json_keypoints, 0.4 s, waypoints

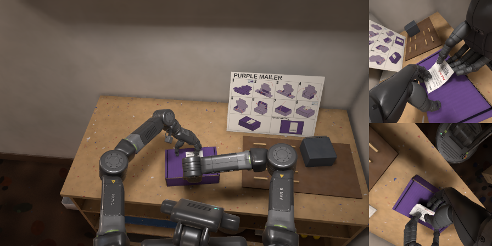R 490 -20 122, 89 -2 -45, -45 1 -89, 17, tips 15 32 124, 21 66 125, 4 61 125, -13 61 122, -27 63 109. L 559 21 96, -17 11 -98, -4 99 12, 65, tips 15 -7 125, 21 -87 125, 4 -86 125, -13 -89 122, -27 -89 109. Base. Camera -199 -12 1241, 63 3 -77, -2 -100 -5
{"right": {"points": [382.6, -17.8, 176.6, 497.8, -20.6, 138.4, 481.2, -20.1, 105.8], "thumb": [15.3, 32.2, 124.2], "index": [21.1, 66.3, 124.8], "middle": [4.2, 61.3, 125.2], "ring": [-12.7, 61.4, 121.8], "little": [-27.3, 63.0, 109.4]}, "left": {"points": [579.9, 8.6, 213.8, 557.7, 63.5, 101.2, 560.7, -20.6, 91.4], "thumb": [15.1, -6.6, 124.6], "index": [20.9, -87.1, 125.1], "middle": [4.1, -85.6, 125.1], "ring": [-13.0, -88.8, 121.7], "little": [-27.4, -89.5, 109.1]}, "base": [0.0, 0.0, 0.000]}

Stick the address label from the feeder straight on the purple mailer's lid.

{"right": {"points": [374.5, -18.0, 174.7, 489.0, -20.8, 135.1, 473.6, -20.3, 104.9], "thumb": [15.3, 32.4, 124.2], "index": [20.9, 60.9, 125.0], "middle": [4.2, 61.9, 125.4], "ring": [-12.7, 61.5, 121.8], "little": [-27.2, 63.4, 109.4]}, "left": {"points": [581.0, 7.7, 203.4, 557.1, 68.2, 93.0, 560.3, -20.9, 80.2], "thumb": [15.2, -6.5, 124.6], "index": [20.9, -86.8, 125.1], "middle": [1.0, -96.7, 127.0], "ring": [-12.0, -88.8, 121.7], "little": [-27.3, -89.0, 109.1]}, "base": [0.2, -0.3, 0.000]}
